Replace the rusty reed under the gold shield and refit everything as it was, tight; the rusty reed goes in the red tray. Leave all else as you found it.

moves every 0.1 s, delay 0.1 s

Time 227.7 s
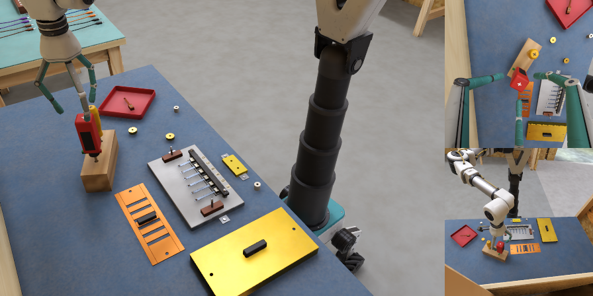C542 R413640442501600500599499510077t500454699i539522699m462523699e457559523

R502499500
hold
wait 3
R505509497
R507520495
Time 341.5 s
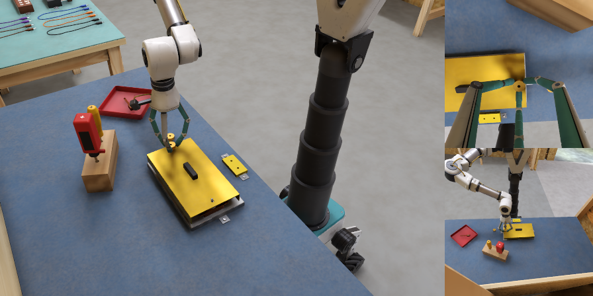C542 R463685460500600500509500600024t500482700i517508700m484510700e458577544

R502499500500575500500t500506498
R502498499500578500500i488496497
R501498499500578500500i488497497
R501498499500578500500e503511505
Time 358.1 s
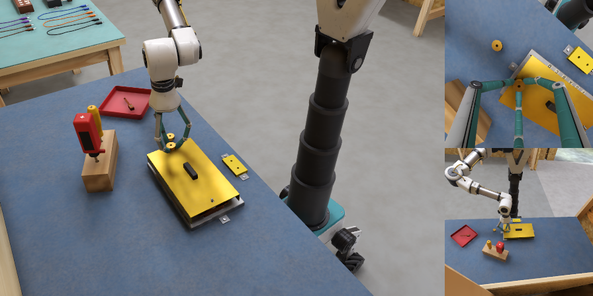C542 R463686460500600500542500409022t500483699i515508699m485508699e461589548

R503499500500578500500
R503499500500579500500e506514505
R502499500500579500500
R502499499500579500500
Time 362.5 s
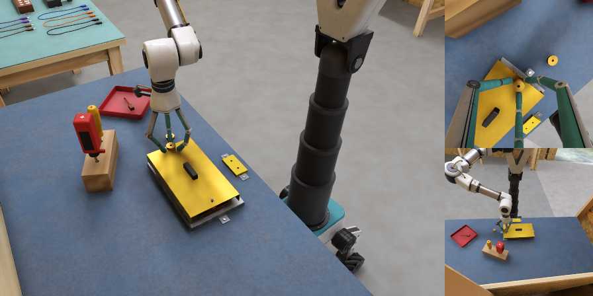C542 R463686460500600500568499573034t500477700i520512700m480512700e458580545

R501499500500425501500
R501498500500446500500
R501498500500469500500
hold
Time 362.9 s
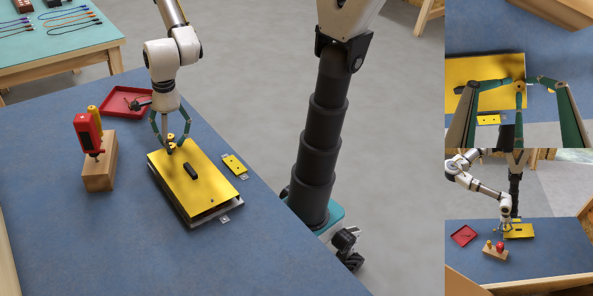C542 R463686460500600500500500600034t500477700i520512700m480512700e457576543

R502499500
hold
hold
R501499500500503500500t500505500i496497500m504497500
R501499500500506500500
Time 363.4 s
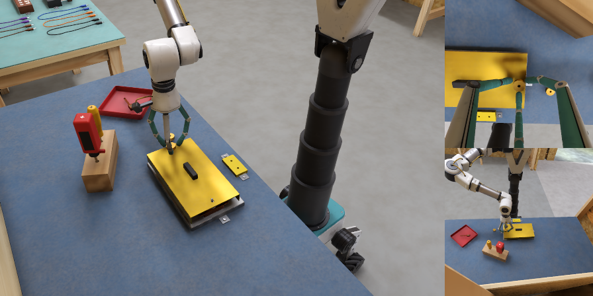C542 R464686460500600500494500600034t500477700i520511700m480512700e457576543

R501499500500509500500t500505500i495498500m504497500
R501499500500509500500t500505500i495498500m505498500
R501499500500510501500t500501499i498499499m502499499
R501499500500513501500t500510496i486492494m513492494
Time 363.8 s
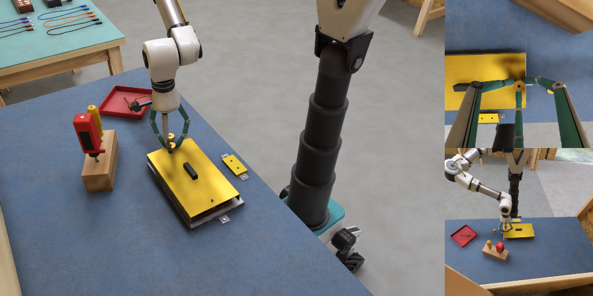C542 R464686460500600500502500600024t500482700i516509700m484510700e457576543

R502499500500530500500t500521492i474485488m526484488
R501499500500549500500i474487489m525485489
R501498500500564500500t500519494i475488490m523487491e502509505
R501498500500571500500m522487491
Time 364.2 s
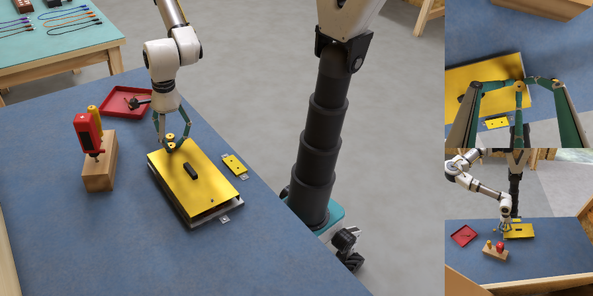C542 R464686460500600500529500596021t500483699i515508699m486508699e458578544

R501498500500574500500t500518494i475487490
R502498501500575500500t500519493i474486489m524486490
R502499501500575500500t500521492i472485487m526485488e503511506
R502499501500575500500i472485488
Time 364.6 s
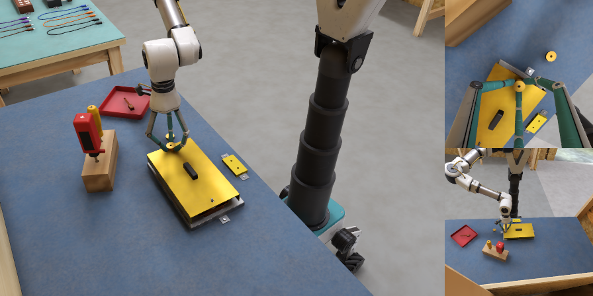C542 R463686459500600500589500546021t500484699i515508699m486508699e459581545

R502498501501576500500t500522492i471484487m528484488
R502498501501574500500t500524491i468482485m531483486
R502498500500565500500t500526490i466481483m533482484
R502498500500554500500e502506504
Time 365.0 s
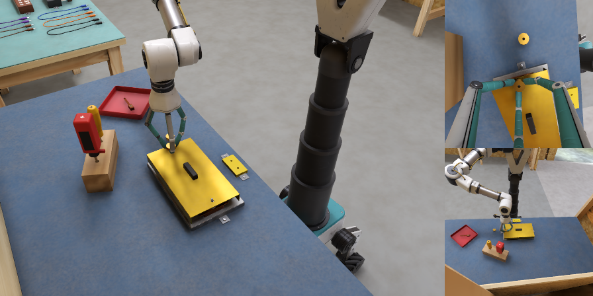C542 R463686460501600500594500466020t500484698i515508699m485508699e460585547

R503498500500545500500
R503498500500541500500
R503498500500540500500
R503498500500539500500
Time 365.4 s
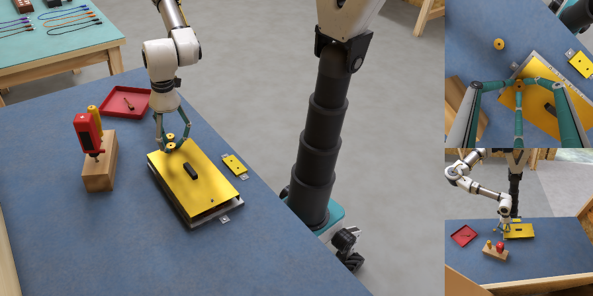C542 R463686460500600500557500418020t500484698i515508699m486508699e461588548

R503498500500539500500
R503498500500539500500
R503498500500540500500
R503498499500540500500
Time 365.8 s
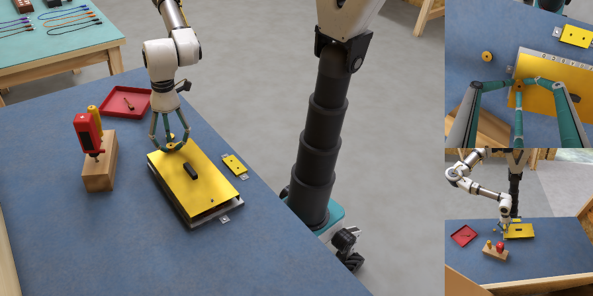C542 R463686460500600500516500401020t500484698i515508699m486508699e462591549

R503498499500540500500
R503498499500539500500e502504502
R503498499500539500500
R502498499500539500500
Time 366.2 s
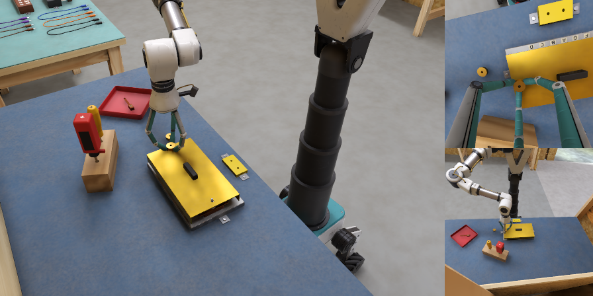C542 R463686460500600500478500402020t500484698i515508699m486508699e463593549

R502498499500539500500
R502498499500540500500
R503498499500540500500
R503498499500540500500t500525490i464484483m530480484
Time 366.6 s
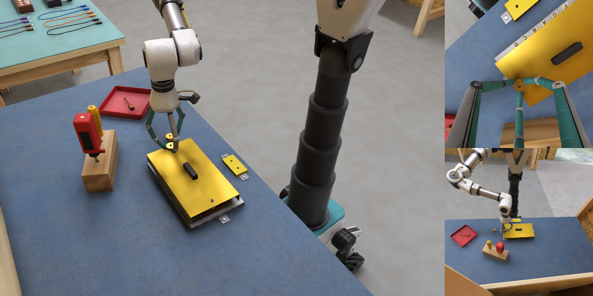C542 R463686460500600500439500421020t500484698i516507699m487509699e463595550

R503498498500539500500e502505502
R503498498500538500500m528478485
R502498498500531500500
R502498498500524500500i462486483m528477485
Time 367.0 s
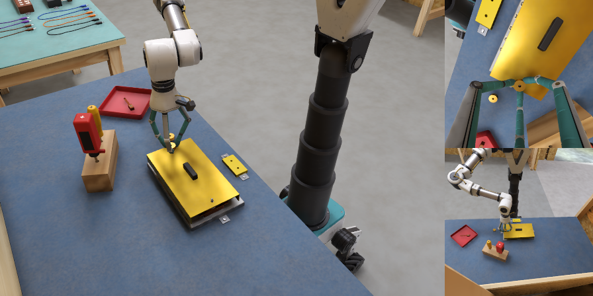C542 R463686460500600500411500454020t500485698i517506699m488510698e464597550

R502498498500518501500
R502499500500498500500i461488483m526476485
Ri460489483m525475485
R501499499
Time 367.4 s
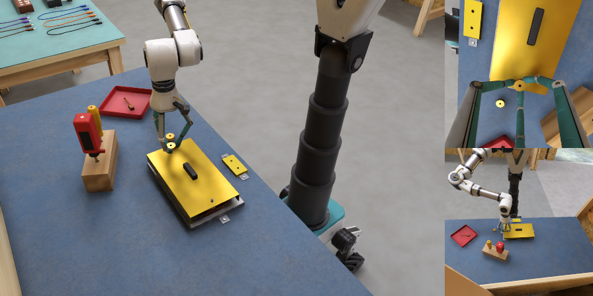C542 R463686460500600500404500473020t500485698i518505699m489511698e465598550

hold
hold
Rt501519493i469488488m522482489
R501498500t500507498i487496497m508492497
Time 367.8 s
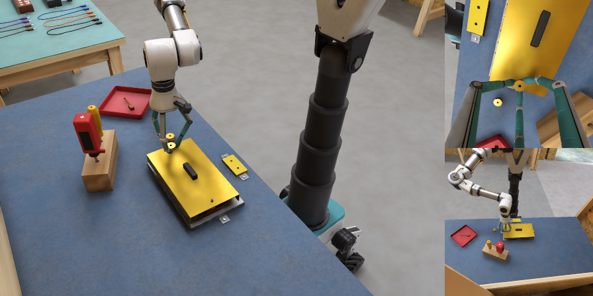C542 R463686460500600500406500466020t500484698i517507699m488509699e465598551

R502497500t500499500i501500500m500501500
R502496500t500499500i501501500m499501500
R502494499t500499500i501501500m499500500
R501491499t500498500i501501500m499500500
R501486500500497500500t500495500i503503500m495502500
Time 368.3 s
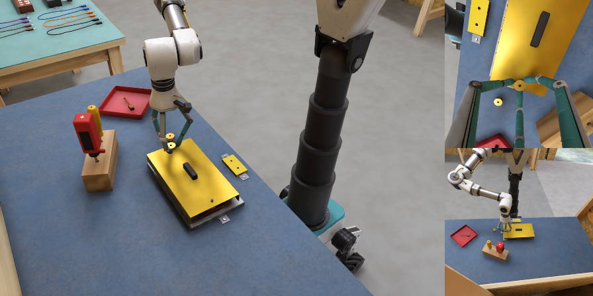C542 R463685460500600500406500466026t500481699i520508700m485511699e465597551

R501482500500491500500t500494501i502503500m493503500
R501478502500477500500i501503500m494502500
R501476504500462501500i500502500m497500500
R500482513500448501500t500499500e494478514
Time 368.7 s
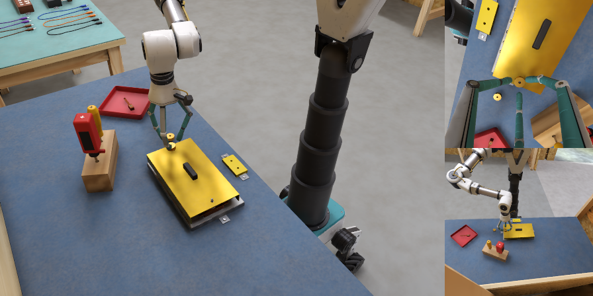C542 R463680460500600500411500454037t500476699i522511700m479513699e464595551

R499489521500440500500
R497497529500437500500
R496502533500435500500
R497506534500435500500
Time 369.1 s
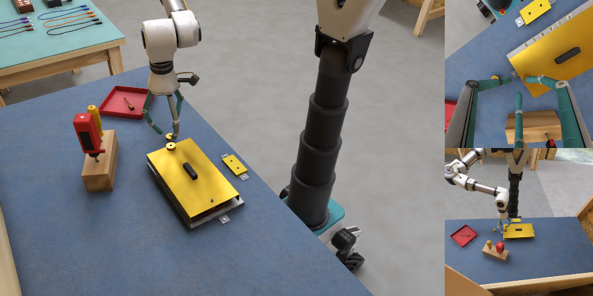C542 R463677467500600500457500410038t500475699i522512700m478513699e462589556

R496508533500435500500
R497511532500435500500
R497513531500435501500e505488526
R497515531500434501500
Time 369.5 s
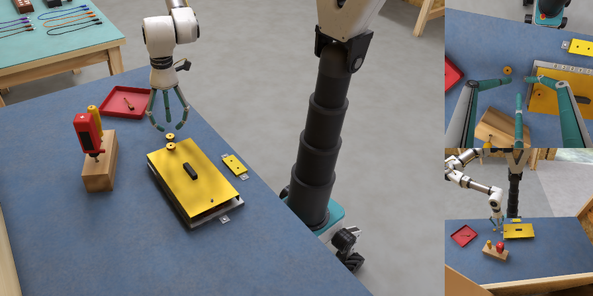C542 R461680478500600499528499404038t500475699i522512700m478513699e464586566

R497516528500435501500
R498519523500436500500
R499521517500440500500
R500520510500450500500
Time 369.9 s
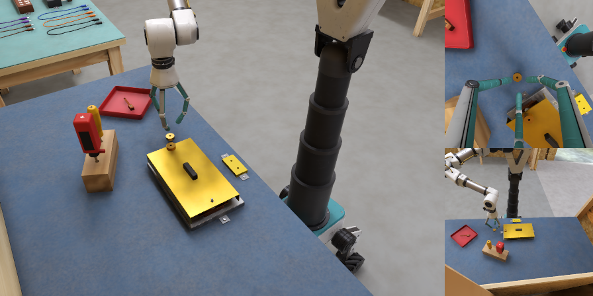C542 R460686487500600499584499446038t500475699i522512700m478513699e466583573

R501516505500462501500
R501510502500477501500
hold
hold
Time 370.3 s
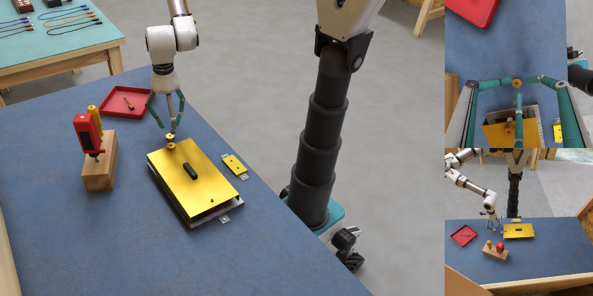C542 R460691488500600499599500484038t500475699i522512700m478513699e466583574

hold
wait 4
R500503496501500500500
R499508493
R499513493e497504489
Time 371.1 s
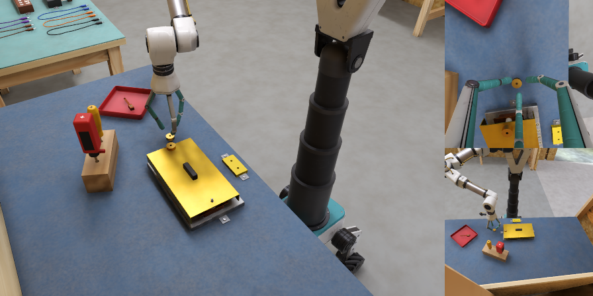C542 R460692488500600500599500485038t500475699i522512700m478513699e466584573

R500515495
R500514498
R501513499
R501509500
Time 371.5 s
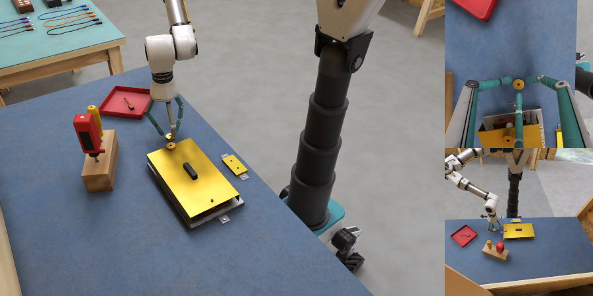C542 R459697487500600500599500485038t500475699i522512700m478513699e465586569

hold
hold
hold
hold
Rt500505500i495498500m504498500
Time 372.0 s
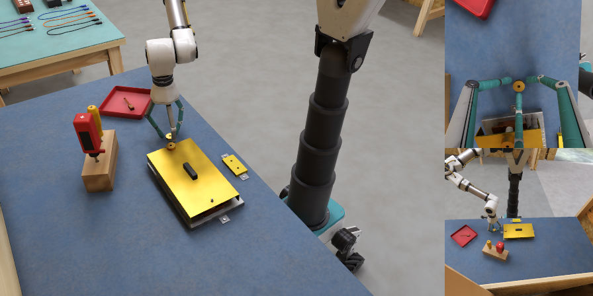C542 R459699487500600500599500485038t500475699i522512700m478513699e465587569

hold
Rt500505500i495498500m504498500
Rt500505500i495497500m504497500
Rt500505500i495497500
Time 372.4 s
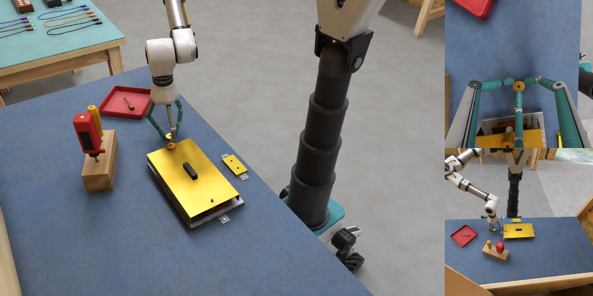C542 R459699487500600500599500485027t500481699i516510700m482511699e465587569

Rt500499500i499499500m499500500
Rt500504498i495497497m505497498
Rt500509497i489494496m511494496
Ri490494497
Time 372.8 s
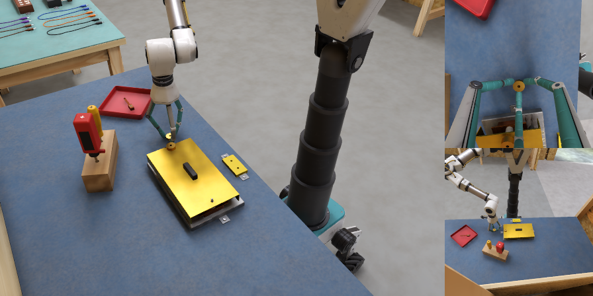C542 R459699487500600500599500485023t500482699i514509699m483510699e465587569

Rt500507498i491494497
R502494499
R502486499500498500500i490494496
R503473496500492500500
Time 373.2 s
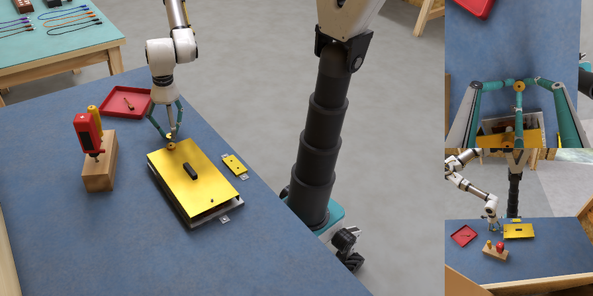C542 R459698487500600500599500485023t500483699i515509700m484510699e465587569

R506460490500481500500
R514451477500469500500
R523450460500460500500
R531457444500455500500t500508498i489493496m511494497e485488454
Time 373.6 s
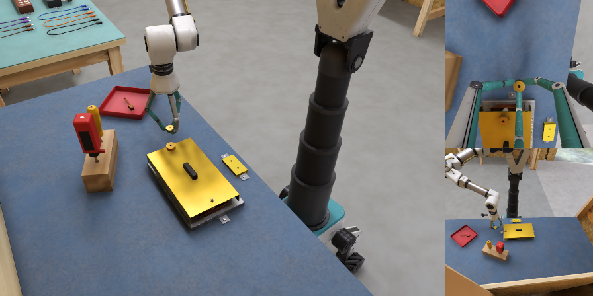C542 R461686483500600500600500507023t500483699i514509699m484510699e464583569

R536468433501453500500t500509497i488492495m512493496
R539479428501452500500t500510497i486492495m514492495
R541486426500452500500
R542490426500453500500
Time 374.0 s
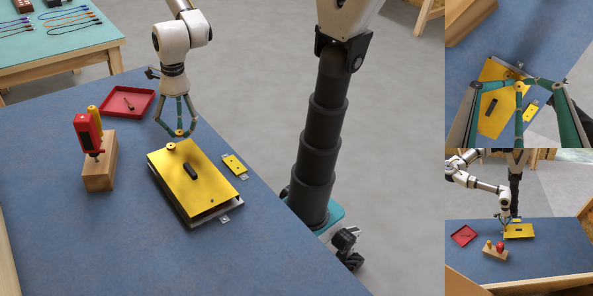C542 R471676461500600501583499556022t500483699i514509699m484509699e459580551

R542491425499453500500
R542492425499453500500e508495421
R542492425499453500500e513493422
R541494426499453500500e519494422
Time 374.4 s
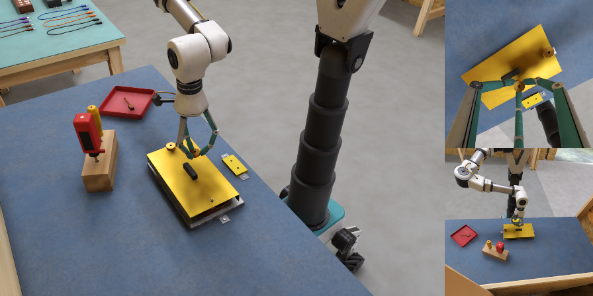C542 R484674437500600501544499590022t500483699i514509699m484509699e459580526

R540498428499452500500
R533505441499456500500
R523515461499463500500
R512518480499475500500
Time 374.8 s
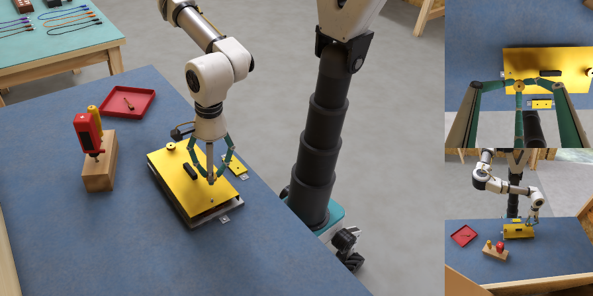C542 R495674415500600501494500600022t500483699i514509699m484509699e465579501

R505514493499486500500
hold
hold
Ri486491495m514494495
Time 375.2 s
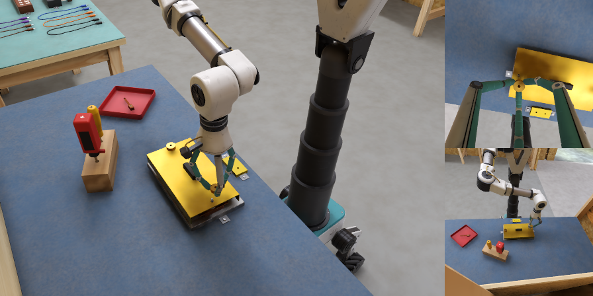C542 R497679412500600500477500597022t500483699i514509699m484509699e468581496

hold
R501499500500500501500
hold
hold
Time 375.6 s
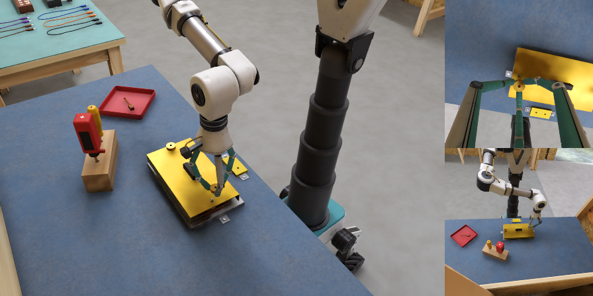C542 R497679412500600500477500597022t500483699i515508699m485510699e468581496

hold
R501499499
R500501498
R499502497
R498503496
